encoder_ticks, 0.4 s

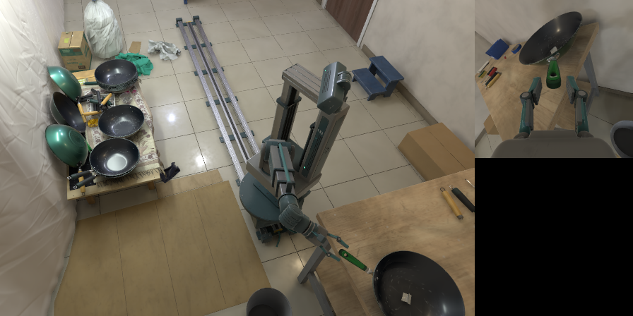R joints -46 118 80 76 61 -79 155, 354 589 660, -34 88 -33, 87 16 -46, 45. Torso joints 214. Base. Camera 997 644 1827, -43 -43 -79, -75 66 5
1529,3392,80,76,2743,1153,3807,45,214,0,0,2048

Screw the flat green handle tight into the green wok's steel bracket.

1527,3392,81,78,2739,1150,3609,45,214,0,0,2048
